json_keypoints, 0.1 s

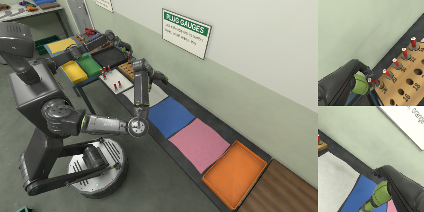R 555 -213 178, 0 0 -100, 100 0 0, 96, tips 15 -12 123, 21 106 124, 4 106 125, -13 107 122, -28 104 102. L 668 318 101, 1 -1 -100, -97 25 -1, 5, tips 15 -36 124, 23 -54 125, 6 -59 126, -10 -43 56, -22 -42 51. Base. Camera 123 -766 794, 41 51 -75, 77 -64 -1
{"right": {"points": [555.0, -212.6, 298.2, 496.7, -212.7, 178.3, 612.7, -212.7, 178.0], "thumb": [14.9, -12.0, 123.1], "index": [21.1, 105.6, 124.2], "middle": [3.9, 106.3, 125.3], "ring": [-12.6, 106.7, 121.6], "little": [-28.2, 104.3, 102.2]}, "left": {"points": [666.8, 319.0, 221.1, 656.1, 321.0, 100.9, 680.1, 314.8, 101.3], "thumb": [15.3, -36.5, 124.4], "index": [23.2, -53.9, 125.1], "middle": [6.0, -58.6, 125.9], "ring": [-10.0, -43.3, 55.7], "little": [-21.9, -42.0, 50.8]}, "base": [0.0, 0.0, 0.000]}

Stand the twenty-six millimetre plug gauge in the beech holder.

{"right": {"points": [554.9, -212.8, 298.1, 496.7, -212.9, 178.2, 612.7, -212.8, 178.0]}, "left": {"points": [666.2, 319.1, 219.7, 657.8, 320.5, 99.6, 677.1, 315.5, 99.9], "thumb": [14.9, -53.5, 118.4], "index": [21.9, -48.6, 123.0], "middle": [5.4, -48.0, 120.9], "ring": [-10.3, -42.8, 55.7], "little": [-21.5, -42.0, 50.8]}}
